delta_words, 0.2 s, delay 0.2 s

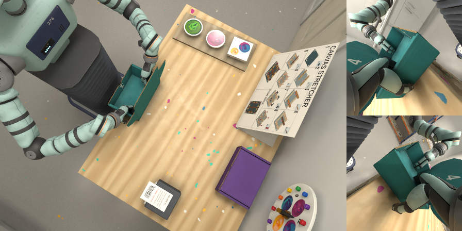R -203 1029 194, 22 97 -12, 46 0 89, 41, tips 13 11 105, 17 62 105, 4 66 105. L -107 1031 379, 18 98 -10, 46 1 89, 23, tips 13 -23 104, 18 -59 105, 3 -59 105. Base. Camera 1902, 1 98 19, 100 -1 0

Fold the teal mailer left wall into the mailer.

R down 3 away 1 tipaway 0 close 14t500507500i500492500m500492500 L right 1 up 1 away 2 tipaway 0 close 16t502480493i499514497m501508498 B500500500
